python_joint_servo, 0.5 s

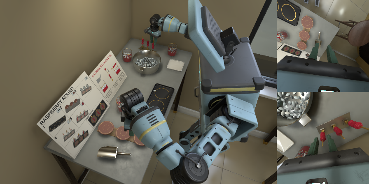R joints 56 71 -34 60 -107 93 -71, 410 -684 964, 1 2 -100, 80 -61 0, 29. L joints 123 62 -89 107 105 -105 48, 415 332 1183, 0 0 -100, -1 100 0, 27. Torso joints 497. Base. Camera 324 819 1970, 9 -67 -74, -99 -15 1
right.servo_j([0.985, 1.237, -0.589, 1.040, -1.863, 1.620, -1.246])
right.gripper.move(0.029)
left.servo_j([2.149, 1.077, -1.556, 1.871, 1.838, -1.828, 0.838])
left.gripper.move(0.027)
torso.move(0.497)
base.move(0.000, 0.000, 0.000)

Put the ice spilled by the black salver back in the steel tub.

right.servo_j([1.046, 1.253, -0.583, 1.117, -1.866, 1.710, -1.176])
